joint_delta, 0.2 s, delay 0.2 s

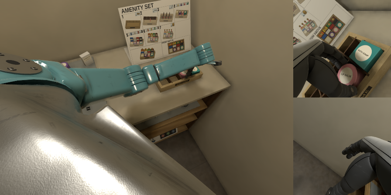R joints -46 -1 9 104 -22 -22 42, 138 -321 681, 0 0 -100, 88 -48 0, 96, tips 15 -12 123, 21 106 124, 4 106 125. L joints 49 7 -37 66 -6 -92 74, 604 200 909, 0 1 -100, -67 -74 0, 51, tips 14 -10 124, 24 -76 125, 7 -77 125. Torso joints 377. Base. Head 40 58. Camera 99 44 1419, 40 34 -85, 65 -76 0

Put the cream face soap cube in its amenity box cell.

Rt500500500 L460569532655520420464519t501507500i500487500m500488500 B500500500 E499500
